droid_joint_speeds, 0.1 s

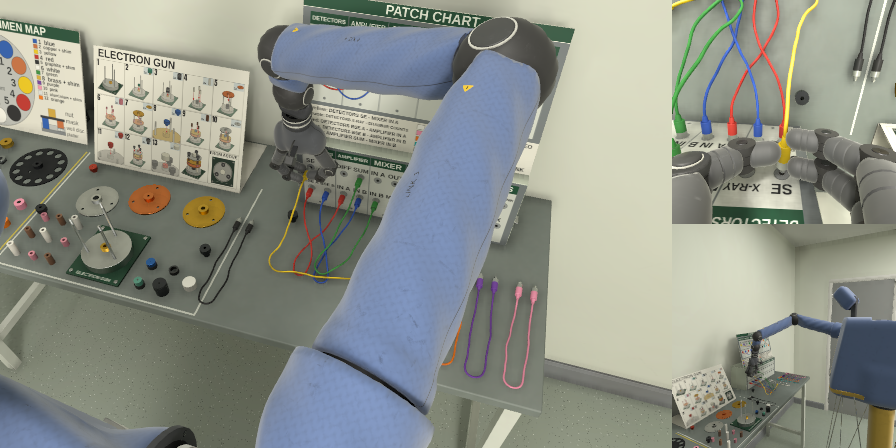R joints 105 14 -116 88 -66 6 74, 862 16 982, 15 0 -99, 0 100 0, 5, tips 0 -15 159, 15 11 161, -15 14 161. Torso joints 752. Base. Camera 24 -310 1843, 63 19 -75, 29 -96 0

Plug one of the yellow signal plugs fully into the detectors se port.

[0.00, -0.02, 0.00, -0.07, 0.00, 0.03, -0.05, 1.00, 0.000, 0.000, 0.000, 0.000, 0.000, 0.000, 0.000, 0.000, 0.000, 0.000, 0.000, 0.000, 0.00]
